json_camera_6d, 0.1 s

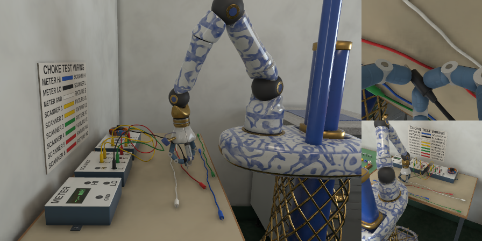R 19 162 1020, 10 97 24, -30 -20 93, 13, tips 0 -21 132, 11 5 130, -10 4 130. Base. Camera 1210, 3 -98 -21
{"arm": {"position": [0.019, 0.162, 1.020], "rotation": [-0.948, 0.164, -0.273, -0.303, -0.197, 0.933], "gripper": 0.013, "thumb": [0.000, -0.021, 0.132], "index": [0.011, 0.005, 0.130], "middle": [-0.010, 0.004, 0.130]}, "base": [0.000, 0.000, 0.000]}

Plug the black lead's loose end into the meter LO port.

{"arm": {"position": [0.018, 0.157, 1.019], "rotation": [-0.948, 0.160, -0.274, -0.303, -0.196, 0.933], "gripper": 0.000, "thumb": [0.000, -0.010, 0.123], "index": [-0.003, -0.001, 0.121], "middle": [0.003, 0.000, 0.122]}, "base": [0.000, 0.000, 0.000]}
